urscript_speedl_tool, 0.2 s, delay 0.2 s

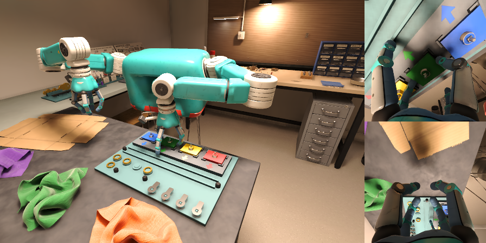R -350 269 640, -1 100 -1, 97 1 25, 33, tips 0 -23 123, 23 0 123, 0 23 123, -23 0 123. L -56 381 588, 2 100 3, -86 0 51, 59, tips 0 36 123, 76 0 121, 0 -36 123, -75 0 122. Base. Camera 1221, -1 46 89, 100 3 0

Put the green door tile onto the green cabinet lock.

speedl(in_tool([0.000, 0.000, 0.000, 0.00, 0.00, 0.00]), a=5) # right
rq_move(189) # right
set_thumb([0.000, 0.000, 0.000]) # right
set_index([0.000, 0.000, 0.000]) # right
set_middle([0.000, 0.000, 0.000]) # right
set_ring([0.000, 0.000, 0.000]) # right
speedl(in_tool([0.003, -0.001, 0.005, 0.03, 0.00, 0.02]), a=5) # left
rq_move(167) # left
set_thumb([0.000, 0.005, -0.002]) # left
set_index([0.000, 0.000, 0.000]) # left
set_middle([0.000, -0.011, 0.003]) # left
set_ring([0.000, 0.000, 0.000]) # left
set_base([0.000, 0.000, 0.00])
